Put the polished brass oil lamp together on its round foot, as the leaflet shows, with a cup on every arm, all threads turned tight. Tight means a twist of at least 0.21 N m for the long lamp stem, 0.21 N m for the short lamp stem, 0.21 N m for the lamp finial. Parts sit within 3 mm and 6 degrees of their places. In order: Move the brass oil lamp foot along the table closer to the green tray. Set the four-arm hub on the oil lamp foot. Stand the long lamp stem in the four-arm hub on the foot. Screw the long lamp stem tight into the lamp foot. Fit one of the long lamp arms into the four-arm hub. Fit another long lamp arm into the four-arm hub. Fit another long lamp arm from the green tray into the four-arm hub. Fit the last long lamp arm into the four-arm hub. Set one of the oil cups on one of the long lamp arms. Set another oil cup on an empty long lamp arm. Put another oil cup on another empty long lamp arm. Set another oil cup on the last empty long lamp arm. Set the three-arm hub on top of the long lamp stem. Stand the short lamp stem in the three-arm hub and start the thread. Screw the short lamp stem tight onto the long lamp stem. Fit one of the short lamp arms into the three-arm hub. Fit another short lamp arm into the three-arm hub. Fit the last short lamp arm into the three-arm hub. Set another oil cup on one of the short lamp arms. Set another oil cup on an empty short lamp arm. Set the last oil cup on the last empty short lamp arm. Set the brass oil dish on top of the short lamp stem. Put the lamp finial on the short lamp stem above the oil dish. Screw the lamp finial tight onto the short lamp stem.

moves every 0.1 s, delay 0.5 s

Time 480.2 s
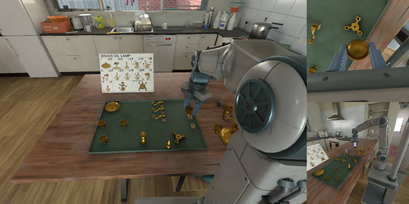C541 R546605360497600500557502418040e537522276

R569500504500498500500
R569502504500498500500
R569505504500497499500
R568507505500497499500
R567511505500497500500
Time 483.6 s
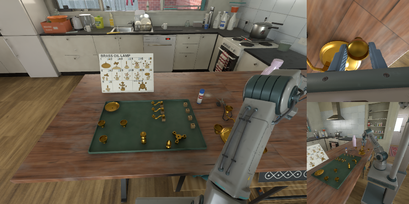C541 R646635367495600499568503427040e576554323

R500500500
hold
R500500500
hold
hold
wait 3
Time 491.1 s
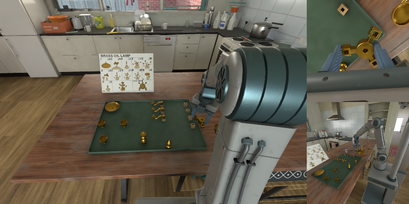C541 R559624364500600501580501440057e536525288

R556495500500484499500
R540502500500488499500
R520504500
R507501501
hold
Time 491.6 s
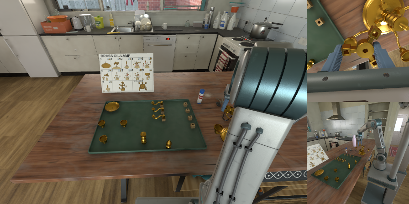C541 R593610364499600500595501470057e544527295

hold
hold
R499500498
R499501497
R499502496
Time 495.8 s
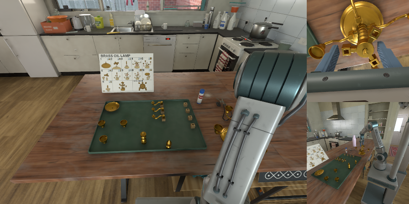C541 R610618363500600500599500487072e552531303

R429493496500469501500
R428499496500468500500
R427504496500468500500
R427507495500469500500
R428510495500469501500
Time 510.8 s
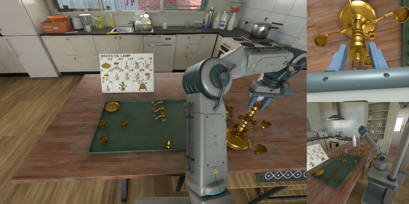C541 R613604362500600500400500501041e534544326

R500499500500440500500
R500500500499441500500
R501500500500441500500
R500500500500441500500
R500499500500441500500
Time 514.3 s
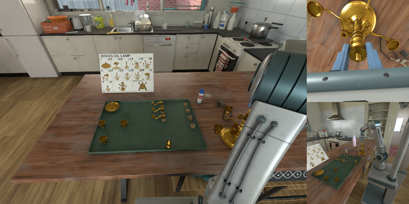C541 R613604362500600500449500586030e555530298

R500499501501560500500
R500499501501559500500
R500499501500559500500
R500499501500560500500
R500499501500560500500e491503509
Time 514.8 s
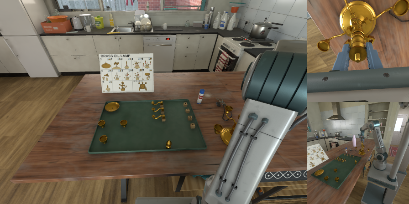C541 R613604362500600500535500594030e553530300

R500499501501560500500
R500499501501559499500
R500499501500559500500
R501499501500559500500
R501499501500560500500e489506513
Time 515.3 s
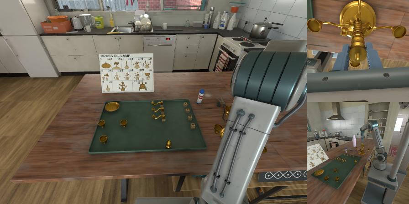C541 R613604362500600500598500518030e550531303

R501499501500560500500
R501499501500560500500
R501499501501559499500
R501499501500559499500
R501499501500560500500e487510517
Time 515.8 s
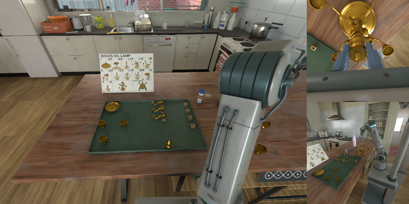C541 R613604362500600500558500419030e545533309

R501499501501560500500
R500499501501560500500
R501499501500559499500
R501499500500559499500e488516520
R500498500500559499500
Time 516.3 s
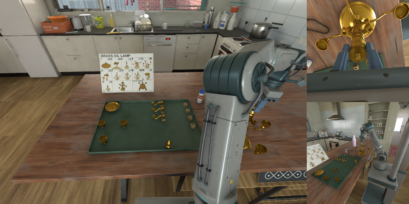C541 R613604362500600499461500408030e539537316

R500498500500560499500
R500498500500548499500
R500498501500526499500
hold
hold
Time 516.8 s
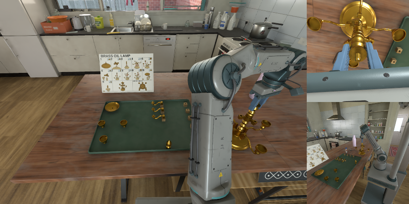C541 R613604362500600500401500486030e534544325

hold
R500500500500500500500
hold
hold
hold
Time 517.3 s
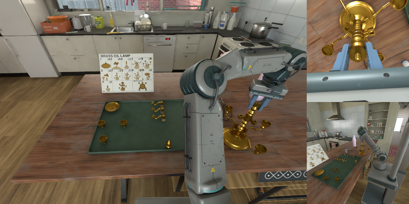C541 R613604362500600500408500540030e532548329

R500500500500500500500
hold
hold
hold
R500500500500500500511
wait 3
R500500500500494500500
R500499500500474500500
R500498500500453500500
R500498500500442500500
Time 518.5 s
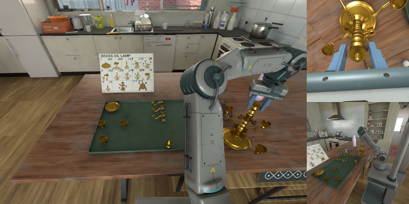C541 R613604362500600500408500540041e532548329

R500499500500441499500
R500500500500441499500e509486482
R500500500500440500500
R500500500499440500500
R500499500500441500500
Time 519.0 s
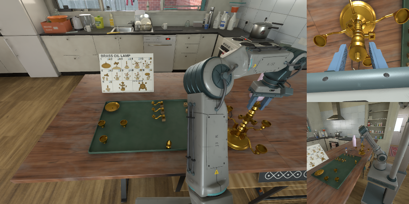C541 R613604362500600500401500488041e535543324

R500499500500441500500
R500500500500441500500e510493488
R500500500499440500500
R499500500499440500500
R500499500500440500500
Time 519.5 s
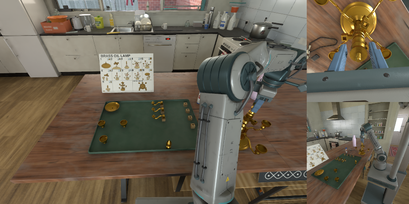C541 R613604362501600500450500413041e539537316

R501500500500441500500
R500500500500441500500
R500500500500441500500
R500500500500440500500
R500500500499440500500
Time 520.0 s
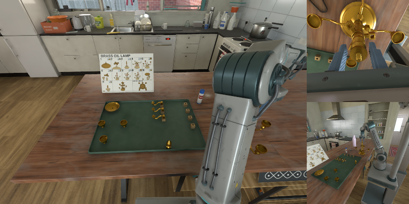C541 R613604362500600500549499413041e544533309

R500500500500441500500e504499495
R500499500500441500500
R500500500500441499500
R500500500500440499500
R500500500500440500500
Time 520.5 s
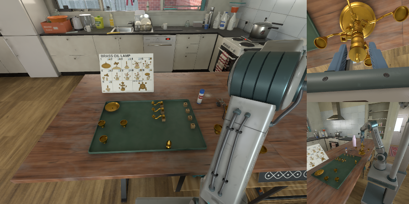C541 R613604362500600500600500497041e549531304

R500500499500440500500
R500500500500441500500
R500500500500441500500
R500500500499441500500
R500500500500445500500
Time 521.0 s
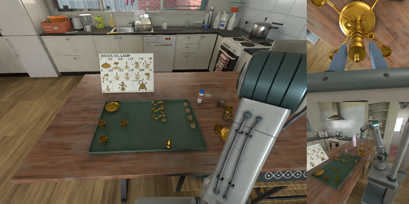C541 R613604362501600500555500584041e552531301

R500500500500465500500
hold
hold
R500500500500500500484
hold
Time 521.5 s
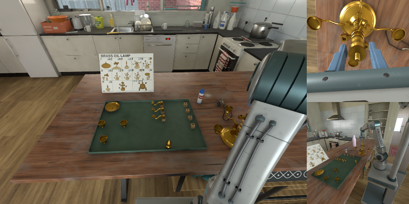C541 R613604362500600500449500586041e556530298

hold
hold
hold
R500500500500515500494
R500500500500537500500
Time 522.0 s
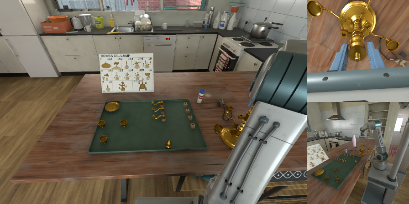C541 R613604362500600500439500579029e556530297

R500500500500553500500
R499500500500559500500e492501507
R499500501500559500500
R499500501500559500500
R500500501500559500500
R500499501500560500500
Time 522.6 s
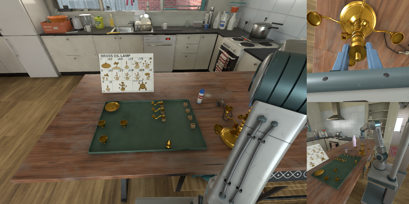C541 R613604362500600500467500594029e556530298

R500499501500560500500
R500499501500560500500
R500499501500559499500
R500499502500559499500e490502509
R500499502501560499500
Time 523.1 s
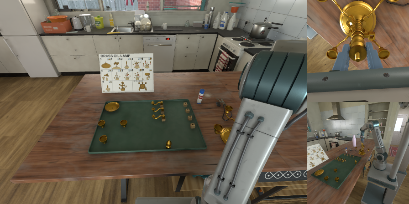C541 R613604362500600500571500571029e552531301

R500499502501560499500
R501499502501559499500
R501499502500559500500
R501499501500560500500e490506512
R501499501500560500500
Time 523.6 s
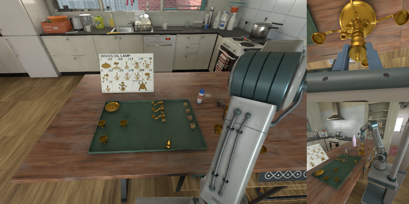C541 R613604362500600499599500486029e549531304

R501499501500560499500
R501499501500559499500
R501499501500559499500e488508516
R501499501501559500500
R501499501501560500500
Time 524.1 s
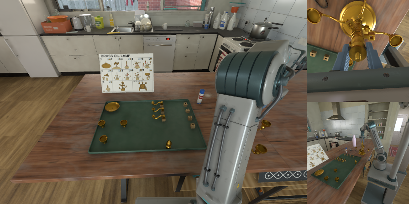C541 R613604362500600500529500404029e544534310

R501499501501560500500
R501499500500560499500e488514519
R501499500500559499500
R501499500500559499500
R500498500501559500500e489518521
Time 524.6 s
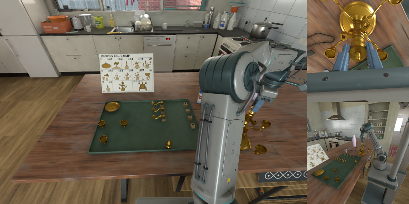C541 R613605362500600500442500419029e540537315

R500498500500546499500
R500498500500524499500
hold
hold
R500498500500499500511
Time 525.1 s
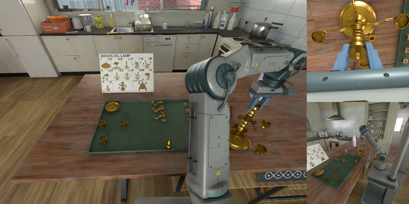C541 R613604362500600500402500518030e533545326

hold
hold
R500501500500486499500
R500501500500464499500
R500500499500447500500
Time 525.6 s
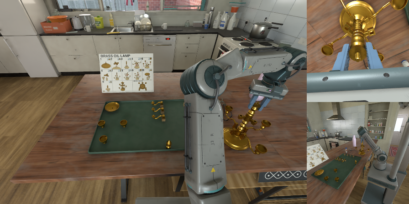C541 R613604362500600500408500539032e532547329

R501500499499441500500
R500500500499440500500
R499500501500441500500
R500499500500441500500e510489483
R501499499500441500500
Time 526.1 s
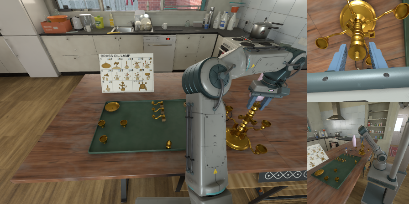C541 R613604362500600500400500498041e534543324

R500500500499440500500
R500500500500441500500
R500500500500441500500
R500500500500441500500
R500499500500440500500
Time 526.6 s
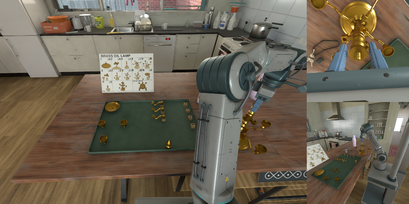C541 R613604362500600500450500413041e540537315

R500499500500440500500e507496491
R500500500500441500500
R499501500499441500500
R500500500499441499500
R500499500500441500500
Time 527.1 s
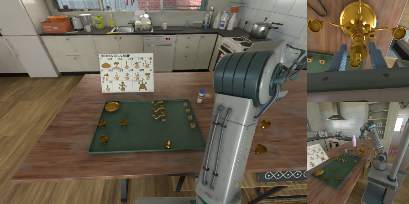C541 R613604362500600500539500408041e544533309

R500500500500441500500
R501500500500440500500
R500500500500440500500
R500500500500440500500
R500500500500441500500
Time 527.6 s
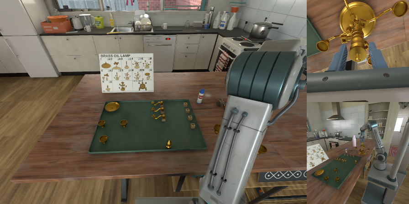C541 R613604362500600500600500496041e549531304

R500500500500441500500
R500499500500441500500e503499496
R500500500500440499500
R500500500500440499500
R500500500500441500500
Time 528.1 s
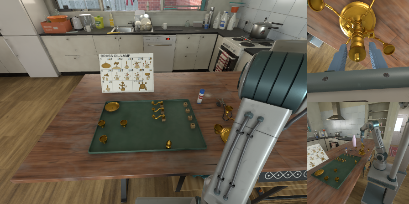C541 R613604362500600500563500578041e552531301

R500500499500455500500
R500500500500477500500
hold
hold
R500500500500500500484
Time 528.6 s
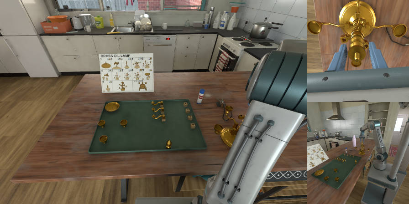C541 R613604362501600500457500590041e555530298

hold
hold
hold
R499500500500501500494
R499500500500514500500
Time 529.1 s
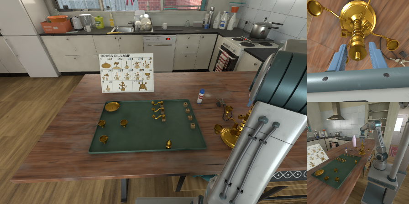C541 R613604362501600500439500579029e556530297

R499500500500535500500
R499500500500550500500
R499500500500556500500
R499500500500557501500
R499500501501557500500
R499500501501556500500e492501507
R499500501501556500500
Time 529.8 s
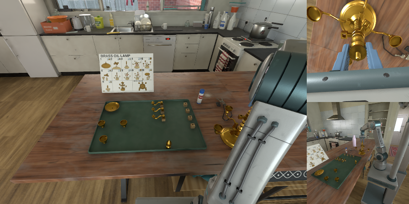C541 R613604362501600500456500590030e555530298

R499500501501556500500
R500500501501556500500
R500500502501548500500
R500500502500534500500
R500499502500523500500
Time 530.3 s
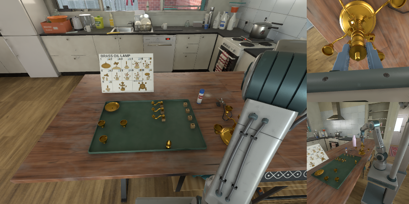C541 R613604362500600500550500587030e553530300

R500499502500519500500
R500499502501518500500
R500499502501519500500
R500499502500528500500
R500499502500541500500e493503508
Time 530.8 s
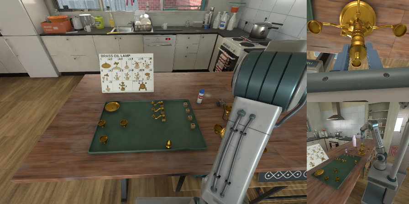C541 R613604362500600500598500521030e550531303

R500499502500552500500
R501499502501556499500
R501499502501556499500
R501499502500556499500
R501499502500557500500e490506513
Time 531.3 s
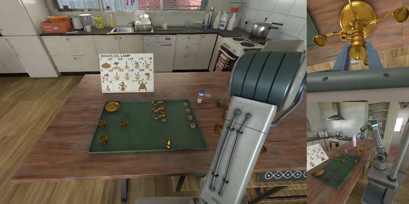C541 R613604362500600499597500477030e548532305

R501499501500557500500
R501499501500556500500
R501499501500556500500
R501499501500557499500e488509516
R501499501500557499500
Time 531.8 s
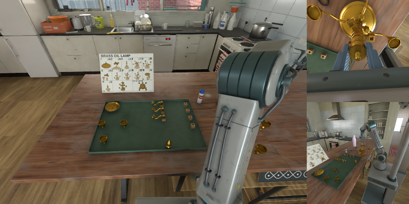C541 R613604362500600500546500411030e545533308

R501499500500556499500
R501499500501556500500
R501499500501543500500
R501499500500522499500
R501499500500506499500
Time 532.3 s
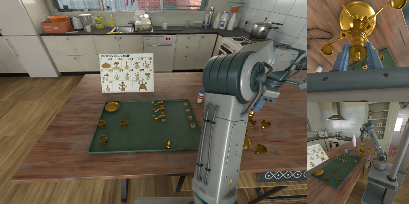C541 R613604362500600500444500417030e539537317

hold
hold
hold
R500499500500500499490
hold
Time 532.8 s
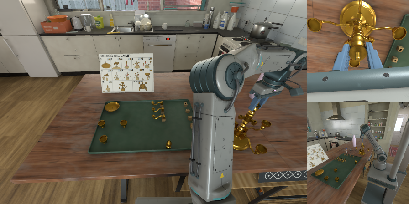C541 R613604362500600500404500471030e536541321

hold
R500499500500504500500e497503503
R500499500500511500500e496505506
R500499500500516499500
R500499500500518499500
R500499500500514499500
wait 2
R500499500500502499500
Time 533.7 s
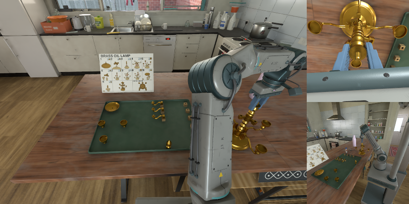C541 R613604362500600500402500480029e535542323

hold
R500499500500501499519
hold
hold
R500500500500501500500
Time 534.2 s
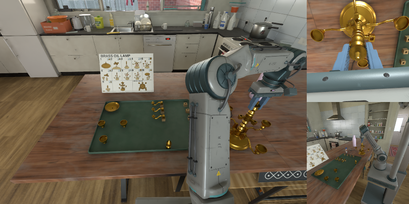C541 R613604362500600500400500494029e534543324

R500497500
R500485500
R500472499
R498464500500499500500
R492465502499497500500
